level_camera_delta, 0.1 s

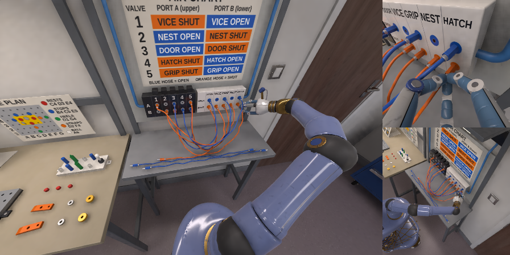R 307 412 662, -67 40 62, 73 51 46, 0, tips 0 -7 146, 7 5 148, -7 6 147. Base. Head -10 41. Camera 617, 0 66 75, 100 0 0

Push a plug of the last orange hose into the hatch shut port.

R498500508500500500500t500504498i502498502m507494495 B500500500
